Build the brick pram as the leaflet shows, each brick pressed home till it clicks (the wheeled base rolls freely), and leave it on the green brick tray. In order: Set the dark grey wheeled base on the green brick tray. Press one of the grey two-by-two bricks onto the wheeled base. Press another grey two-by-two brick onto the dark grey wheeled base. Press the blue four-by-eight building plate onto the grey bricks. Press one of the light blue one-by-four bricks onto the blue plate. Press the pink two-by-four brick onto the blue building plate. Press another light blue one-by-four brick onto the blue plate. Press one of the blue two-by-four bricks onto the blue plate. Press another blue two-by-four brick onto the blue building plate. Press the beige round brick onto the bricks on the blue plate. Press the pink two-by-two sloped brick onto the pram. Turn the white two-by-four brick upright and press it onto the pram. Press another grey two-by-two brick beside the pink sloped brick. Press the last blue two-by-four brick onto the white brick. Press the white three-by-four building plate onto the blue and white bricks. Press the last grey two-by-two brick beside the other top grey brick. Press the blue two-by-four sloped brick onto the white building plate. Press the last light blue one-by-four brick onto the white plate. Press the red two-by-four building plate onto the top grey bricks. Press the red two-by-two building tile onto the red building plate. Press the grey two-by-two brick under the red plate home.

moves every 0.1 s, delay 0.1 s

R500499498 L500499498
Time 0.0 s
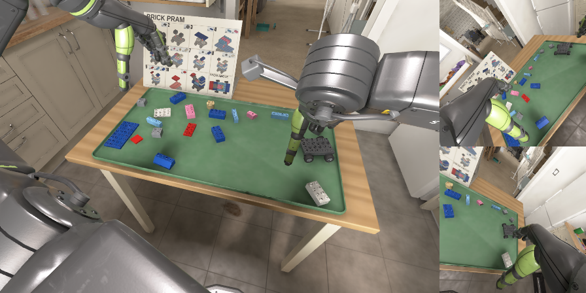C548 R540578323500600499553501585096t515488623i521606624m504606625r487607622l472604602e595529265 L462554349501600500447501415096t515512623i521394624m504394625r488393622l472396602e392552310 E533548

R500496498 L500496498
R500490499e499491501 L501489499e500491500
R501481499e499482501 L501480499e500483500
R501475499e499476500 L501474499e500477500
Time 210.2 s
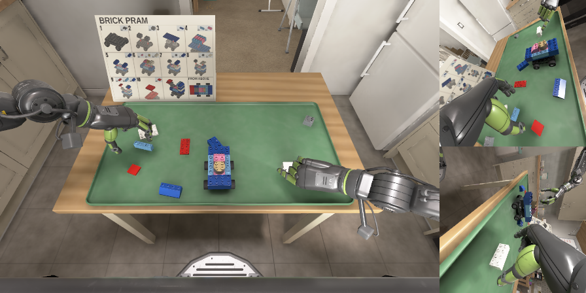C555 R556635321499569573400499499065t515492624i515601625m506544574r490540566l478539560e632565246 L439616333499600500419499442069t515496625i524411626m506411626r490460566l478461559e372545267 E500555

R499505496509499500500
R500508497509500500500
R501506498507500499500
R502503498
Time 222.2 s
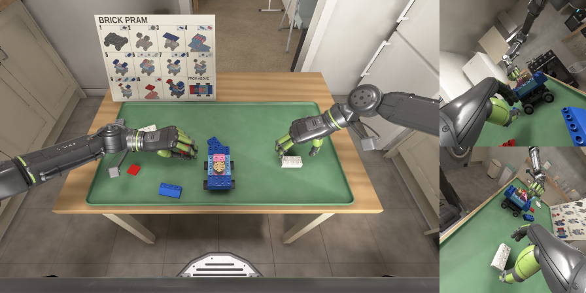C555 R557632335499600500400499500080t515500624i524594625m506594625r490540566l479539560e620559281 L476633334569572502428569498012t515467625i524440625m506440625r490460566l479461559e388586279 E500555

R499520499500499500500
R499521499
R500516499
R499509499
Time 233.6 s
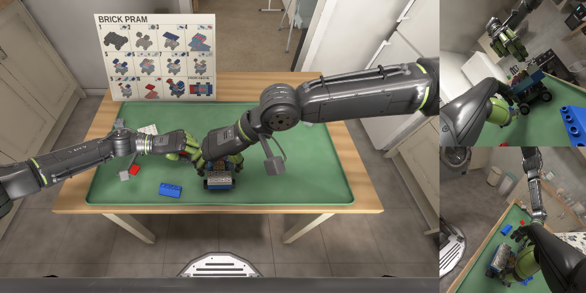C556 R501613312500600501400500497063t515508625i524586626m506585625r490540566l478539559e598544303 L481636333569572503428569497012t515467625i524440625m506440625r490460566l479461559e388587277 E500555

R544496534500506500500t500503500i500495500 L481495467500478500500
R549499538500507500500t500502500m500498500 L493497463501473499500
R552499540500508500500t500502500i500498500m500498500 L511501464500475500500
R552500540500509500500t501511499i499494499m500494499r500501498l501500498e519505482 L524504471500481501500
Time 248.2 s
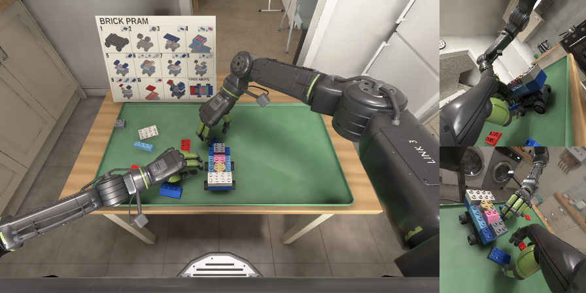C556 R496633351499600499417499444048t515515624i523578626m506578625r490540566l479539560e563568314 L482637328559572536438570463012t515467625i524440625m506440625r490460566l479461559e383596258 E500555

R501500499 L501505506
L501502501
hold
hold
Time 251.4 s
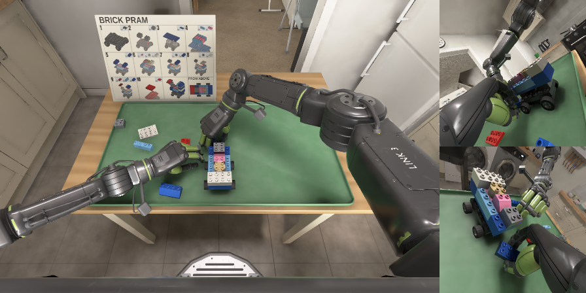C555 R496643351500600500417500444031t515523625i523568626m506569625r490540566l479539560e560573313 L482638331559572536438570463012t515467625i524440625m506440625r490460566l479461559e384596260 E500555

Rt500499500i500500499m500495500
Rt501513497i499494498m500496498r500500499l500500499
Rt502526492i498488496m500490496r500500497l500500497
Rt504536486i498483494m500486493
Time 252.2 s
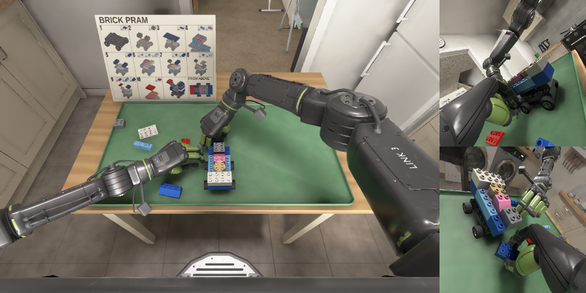C555 R496641351500600500417500444026t515526624i524566625m506566625r490540562l479540556e561571313 L482639331559572536438570463012t515467625i524440625m506440625r490460566l479461559e385597260 E500555

R501464499500517500500l500500498e528478501 L505505500
R501460498500525501500m500485494r500501497l500500498e535473499 L503506499
R501462497500530501500e536472496 L501506499
R501465496500533500500r500501498l500501498e531469495 L500505499
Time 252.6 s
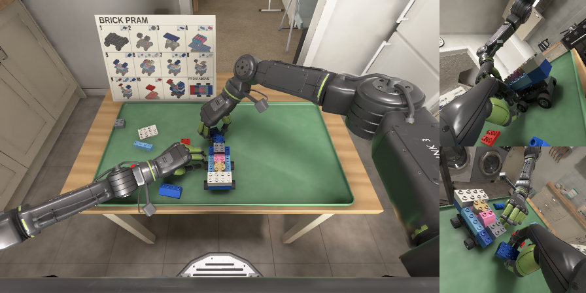C555 R496627351500600501405500469026t515526624i524566625m506566625r490541559l479540553e575560313 L484642331559572536438570463012t515467625i524440625m506440625r490460566l479461559e386599260 E500555

R501467495500534500500e527464494 L500504500
R501475490500533501500r499501498e520459493
R501482484500530501500e510452493
R502488482500527501500 Li500503500
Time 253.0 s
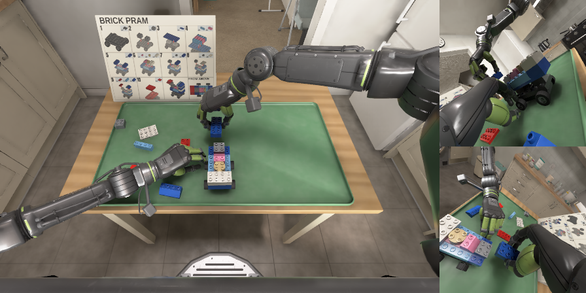C555 R497615348500600501402500517026t515526624i524566625m507567625r490542557l478541551e584542310 L483642332560571537439570463013t515467625i524437626m506440625r490460566l479461559e387599261 E500555

R502493483500523500500 Li500504500
R502498482499520500500e492470495
R502499482499520500500e500489497 Li499504499
R502500479499523500500e509511500 L502503499i499505499
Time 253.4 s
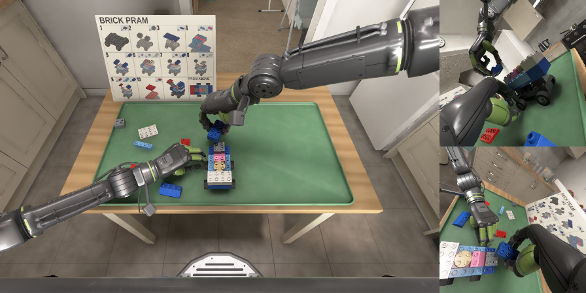C555 R498612341501600501412500548026t515526624i524566625m507567625r490542556l478541551e583529308 L483642332560571537439570463013t515467625i524438626m506440625r490460566l479461559e387599261 E500555

R503499478500528501500e511524502
R503498476501531501500 Li500506499
R502498472500533501500 Li500505498
R501499468500535501500 Li499505498
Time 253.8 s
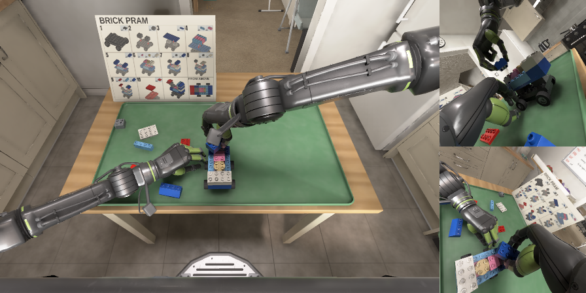C555 R498613330501600500439500579025t515526624i524566625m507567625r490542556l478541551e584537310 L483642332560571537439570463013t515467625i524439626m506440625r490460566l479461559e387599261 E500555

R502499466500535500500e470506512 Li499505498
R503501466500532500500e463504511
R503504467499527500500
R503508474499519499500 Li499506498
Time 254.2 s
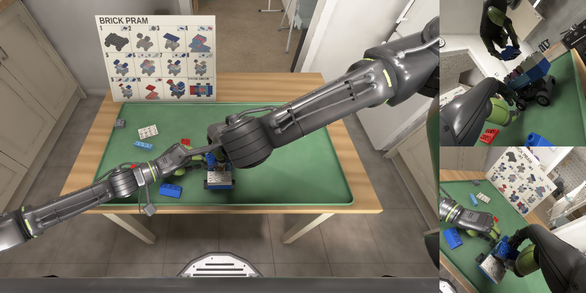C555 R499613316500600500484500599025t515526624i524566625m507567625r490542556l478541551e571540314 L484642332560571537439570463013t515467625i524438626m506440625r490460566l479461559e387599261 E500555

R502511487500511499500
R502511496 Li499507498
R501505499
hold
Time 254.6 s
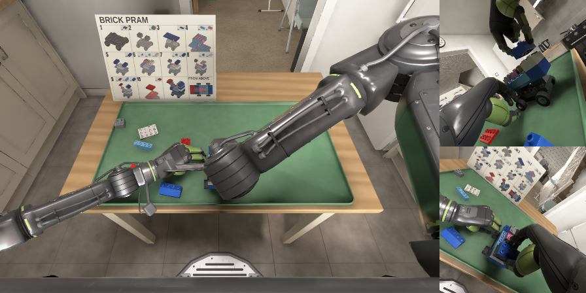C555 R500617312501600500498500600025t515526624i524566625m507567625r490542556l478541551e566544315 L484642332560571537439570463013t515467625i524439625m506440625r490460566l479461559e387599261 E500555

Li499507498
hold
Li499508498
hold
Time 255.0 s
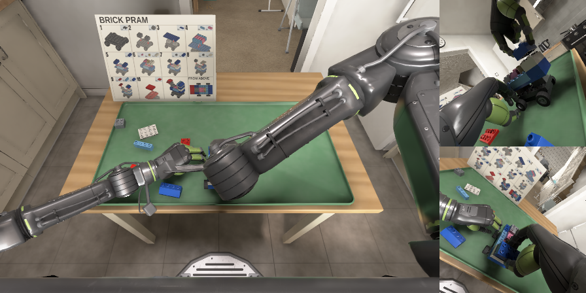C555 R500617312501600500498500600025t515526624i524566625m507567625r490542556l478541551e566544315 L484642332560571537439570463013t515467625i524439625m506440625r490460566l479461559e387599261 E500555

hold
hold
R502501500499503501500t505533487m498484493r500501499l500501500 Li498508498
R502502500499504501500
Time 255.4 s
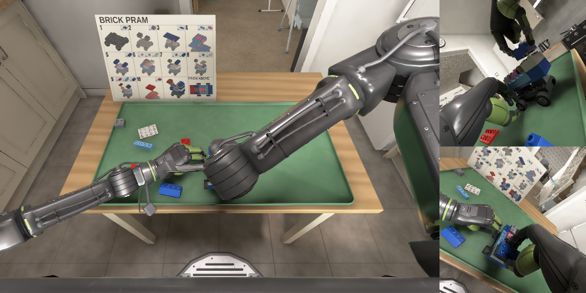C555 R500617312501600500498500600025t515526624i524566625m507567625r490542556l478541551e566544315 L484642332560571537439570463012t515467625i524439625m506440625r490460566l479461559e387599261 E500555

R501502500499503501500
R501502500
R501502499
R501502499
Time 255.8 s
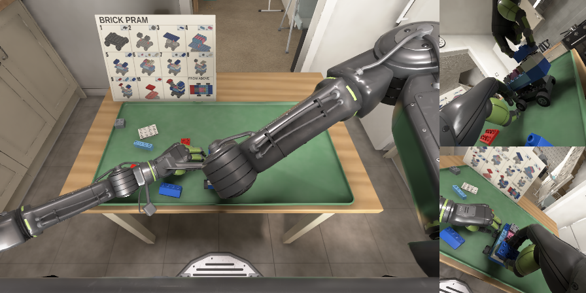C555 R500618312500600499502501600025t516526624i524566625m505566625r490543556l478542551e566545316 L484642332560571537439570463012t515467625i523439626m506440625r490460566l479461559e387599261 E500555

hold
R501501499
Li499508497
hold
hold
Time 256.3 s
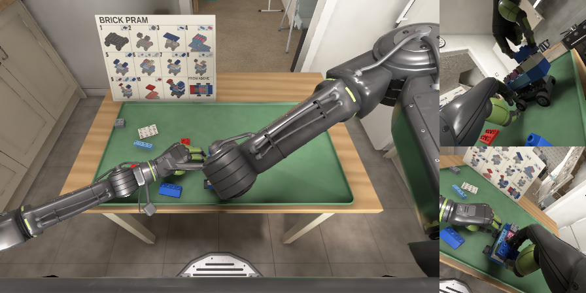C555 R500618312499600499502501600025t516526624i524566625m505566624r490543556l478542551e566545316 L484642332560571537439570463012t515467625i524439626m506440625r490460566l479461559e387599261 E500555

hold
R500500500500496500500
R499500500500492500500
R500500500t502533487m500485494
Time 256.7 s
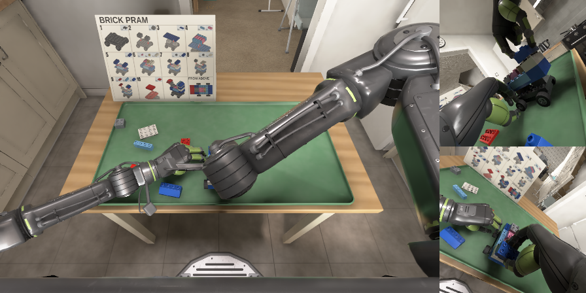C555 R500618312500600499498501600025t516526624i524566625m505566625r490543556l478542551e567545315 L484642332560571537439570463012t515467625i524439625m506440625r490460566l479461559e387599261 E500555

R500500499500498500500
R501501499
R501504499500501500500
R501507499
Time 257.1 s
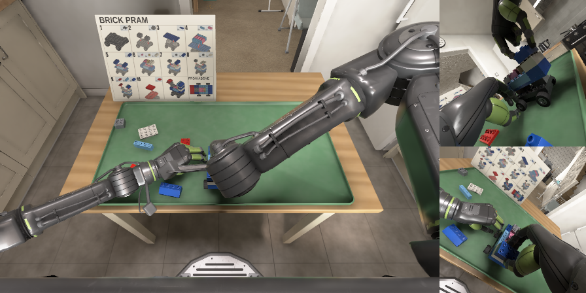C555 R500619312500600499495501600025t516526624i524566625m505566625r490543556l478542551e568545315 L484642332560571537439570463012t515467625i524440625m506440625r490460566l479461559e387599261 E500555

R501510499e497504501
R502510499
L500504499
hold
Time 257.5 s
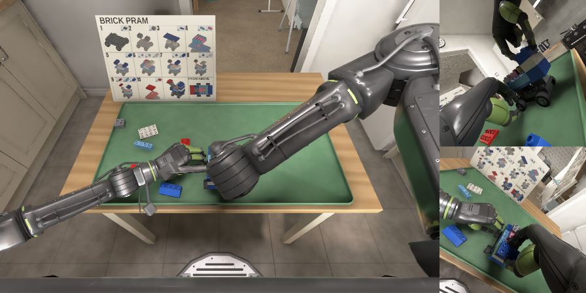C555 R499620312499600499496501600025t516525624i524566625m505565624r490543556l478542551e567545316 L484642333560571537439570464012t515467625i524440625m506440625r490460566l479461559e387599262 E500555

hold
hold
R502511500t503537485i498480494m500484494
R502514500t504540483i497479493m500483493
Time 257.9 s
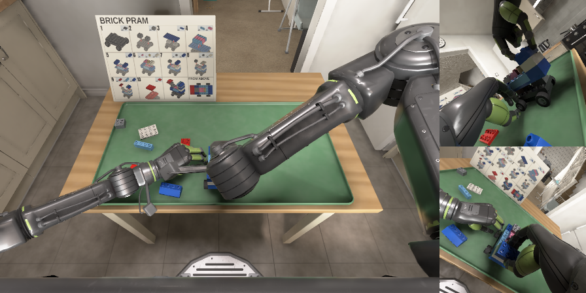C555 R499620312499600499496501600025t516525624i524565625m505565624r490543556l478542551e567546316 L484642333560571537439570464012t515467625i524440625m506440625r490460566l479461559e387599262 E500555

Rt504541482
R501511499i497479492
R501506499 Li499508498
R501500499
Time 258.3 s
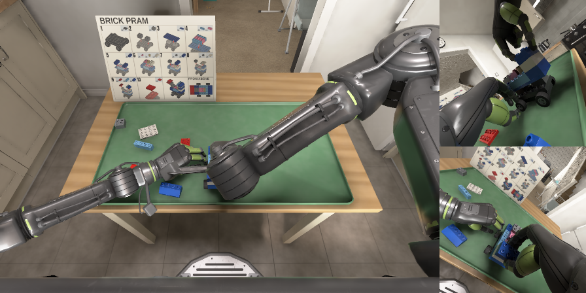C555 R499620313499600499496501600025t516525624i523565625m506565624r490543556l478542551e567546316 L484642333560571537439570464012t515467625i524440625m506440625r490460566l479461559e387599262 E500555

R501500500 L500504500499499501500
R501500499
hold
hold
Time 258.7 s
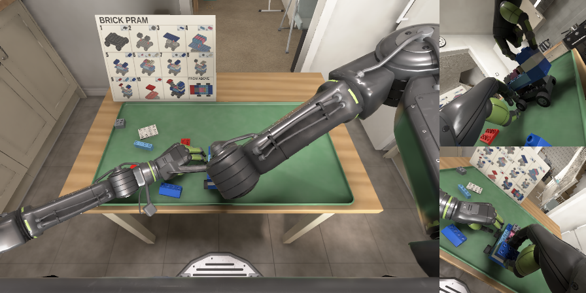C555 R500620312500600499496501600025t516525624i524565625m506565624r490543556l478542551e567546315 L484642332560571537439570463012t515467625i524440626m506440625r490460566l479461559e387600261 E500555

Li499508497
hold
hold
Li498508497
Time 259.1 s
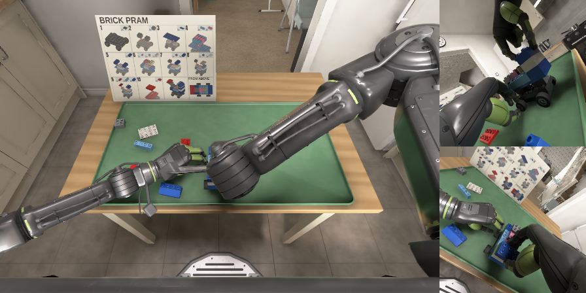C555 R500620312500600499496501600025t516525624i524565625m506565624r490543556l478542551e567546315 L484642332560571537439570463012t515467625i524440625m506440625r490460566l479461559e387600261 E500555

Rt503532489i498484495m500487495
Rt501511498i499494499m500495499
Rt500499500i500501500m500501500
Rt500497500i500503500m499503500
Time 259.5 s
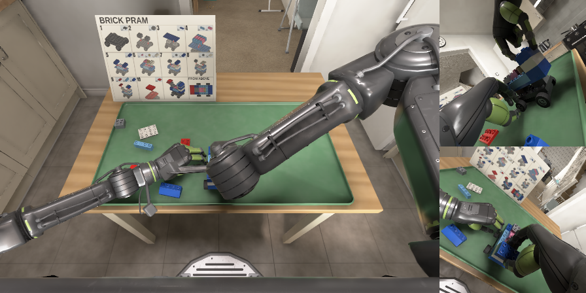C555 R500620312500600499496501600027t516524624i524566626m506565625r490543556l478542551e567546316 L484642332560571537439570463012t515467625i524440625m506440625r490460566l479461559e387600261 E500555

Rt500496500i500505500m500505500 Li499507498
Rt499491500i500511500m500511500r500498504l501498503
Rt499494500i500509500m500509500r500499504l500499503
Rt499497500i500505500m500505500r500498507l501498505
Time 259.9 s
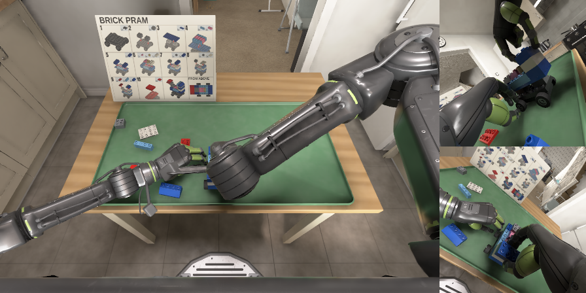C555 R500620312500600498495502600042t516517625i524574626m506574625r490541558l478541553e567546315 L484642332560571537439570463012t515467625i524440625m506440625r490460566l479461559e387600261 E500555

Rt500501500l500499503
Rr500500504
R501498500r500500502l500500502
R501494500t500501500r500500502 L499500499
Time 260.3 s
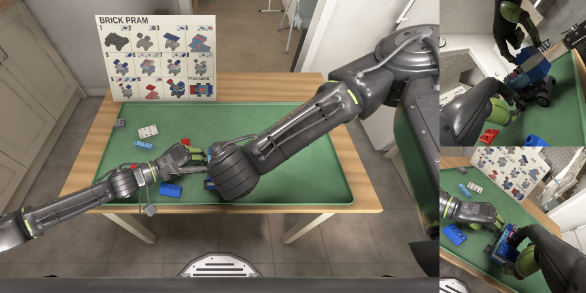C555 R500620312500600498495502600045t515517624i524577626m506576625r490541564l478539556e567546315 L484642332560571537439570463012t515467625i524440625m506440625r490460566l479461559e387600261 E500555

R501489499r500500502 L498496498
R501484499l501500502 L490488494
R501482499r500500501 L482481489i499504499
R501488498 L481478487i500496502
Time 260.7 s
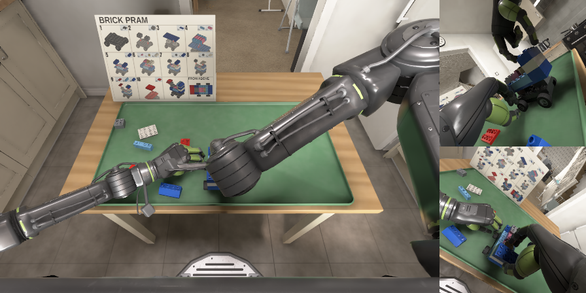C555 R500615312500600499495501600044t515517625i524577626m506576625r490541566l478539559e568542314 L480639330559572537439569462009t515467625i523447623m506440625r490460566l479461559e382595257 E500555

Re498495499 L484481487i501494502
L491488492i501494502
L497495497
hold
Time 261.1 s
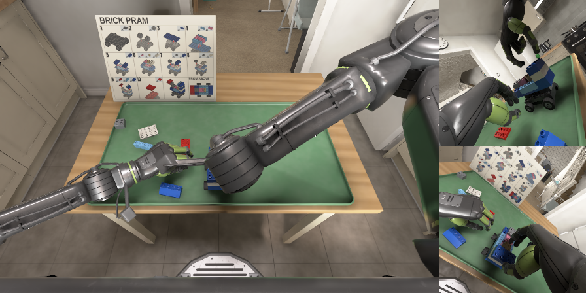C555 R500613312500600499495501600044t515517625i524577626m506576625r490540566l479539559e569541315 L475633326559572537439570462012t515467625i523441626m506440625r490460566l479461559e378590255 E500555

L501499500
Li500499500
Lt499504501i500493501m500503497
Lt499518503i498478503m499514485
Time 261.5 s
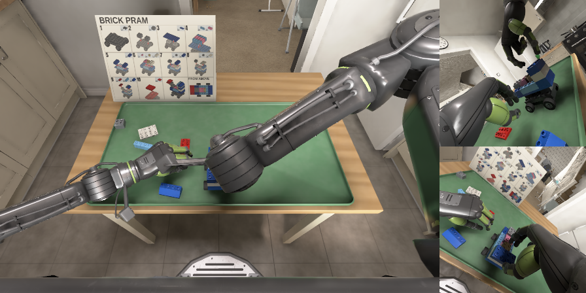C555 R500613312500600499495501600044t515517625i524577626m506576625r490540566l479539559e568541315 L475632326559572537439570462013t515468625i524438626m506440625r490460566l479461559e378590254 E500555

Lt500534501i496465501m499518467
Lt500538497i492464496m500511459
Lt500528496i494476495m501502467
Li495489496m501499482
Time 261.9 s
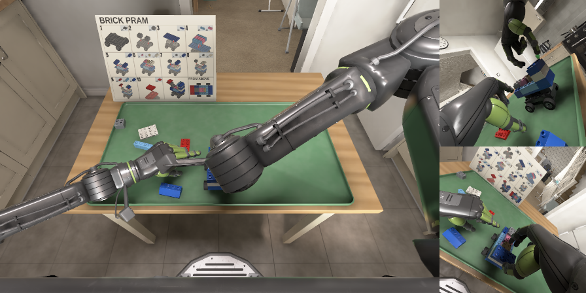C555 R500613312500600498495501600044t515517625i524577626m506576625r490540566l479539559e568541315 L475633326559572537439570462063t515506625i517400626m506457581r490460566l479461559e378590254 E500555

Li498494498
hold
hold
hold
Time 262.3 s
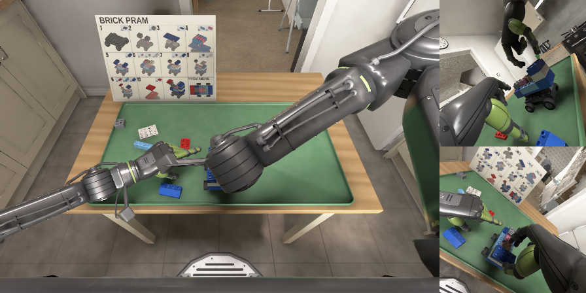C555 R500613312500600499495501600044t515517625i524577626m506576625r490540566l479539559e568541315 L475633326559572537439570462071t514512623i515394624m506457574r490460566l479461559e378590254 E500555

Re505516501
Re509532501
Re510542499
Re507544497
